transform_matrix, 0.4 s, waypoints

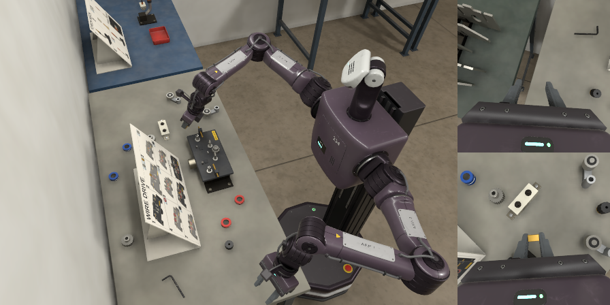R 554 -445 70, 30 -31 -90, -71 -70 1, 21. L 526 356 123, 43 8 -90, 19 -98 0, 50. Base. Camera 744 665 1224, -21 -60 -77, -94 33 0
right matrix: 0.635 -0.713 0.298 0.554 -0.642 -0.702 -0.310 -0.445 0.430 0.006 -0.903 0.070; gripper: 0.021
left matrix: 0.880 0.191 0.435 0.526 0.172 -0.982 0.084 0.356 0.443 0.001 -0.897 0.123; gripper: 0.050
base: 0.000 0.000 0.000

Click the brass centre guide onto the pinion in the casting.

right matrix: 0.830 -0.425 0.362 0.534 -0.387 -0.905 -0.174 -0.363 0.401 0.005 -0.916 0.127; gripper: 0.000
left matrix: 0.880 0.192 0.435 0.526 0.172 -0.981 0.083 0.356 0.443 0.001 -0.897 0.122
